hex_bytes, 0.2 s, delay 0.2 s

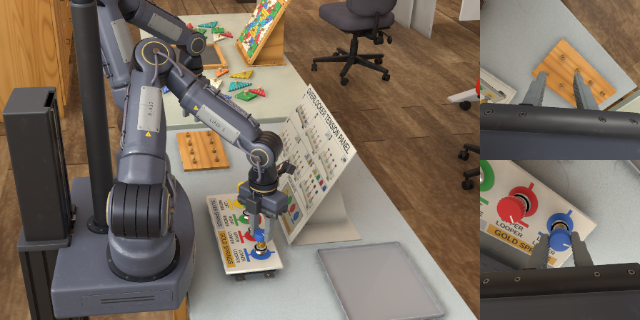R 64 888 1237, 0 100 0, 77 0 -64, 31. L -129 798 1697, 0 100 0, -74 0 67, 39. Base. Camera 1839, 1 49 87, 100 -1 0

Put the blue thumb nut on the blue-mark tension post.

8017F77FF7FF8018149567FF804801800800800A50800800800
